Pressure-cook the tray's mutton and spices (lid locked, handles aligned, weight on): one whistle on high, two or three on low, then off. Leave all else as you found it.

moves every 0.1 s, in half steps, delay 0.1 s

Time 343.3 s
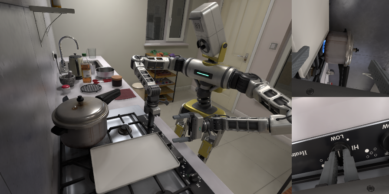C526 R515638439500600500544500410012e489563503 L537607389402507480490401512110e647574366

hold
hold
hold
hold
hold
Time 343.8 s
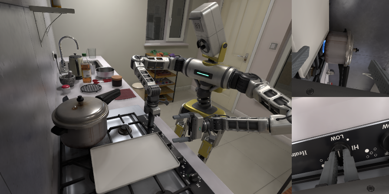C526 R515638439500600500544500410012e489563503 L537607389402507480490401512110e647574366

hold
hold
hold
hold
hold
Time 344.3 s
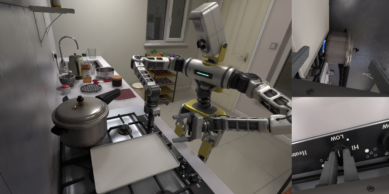C526 R515638439500600500544500410012e489563503 L537607389402507480490401512110e647574366

hold
hold
hold
hold
hold
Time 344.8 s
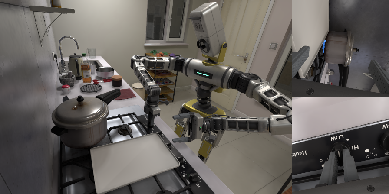C526 R515638439500600500544500410012e489563503 L537607389402507480490401512110e647574366

hold
hold
hold
hold
hold
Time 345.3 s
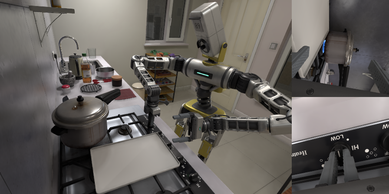C526 R515638439500600500544500410012e489563503 L537607389402507480490401512110e647574366

hold
hold
hold
hold
hold
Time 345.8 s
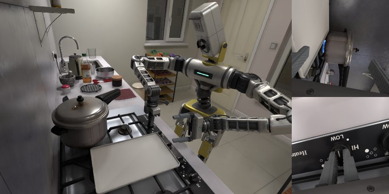C526 R515638439500600500544500410012e489563503 L537607389402507480490401512110e647574366

hold
hold
hold
hold
hold
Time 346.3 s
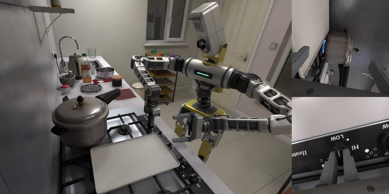C526 R515638439500600500544500410012e489563503 L537607389402507480490401512110e647574366

hold
hold
hold
hold
hold
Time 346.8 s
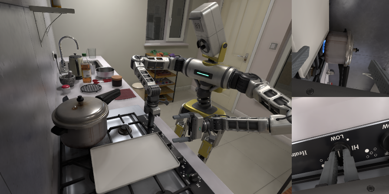C526 R515638439500600500544500410012e489563503 L537607389402507480490401512110e647574366

hold
hold
hold
hold
hold
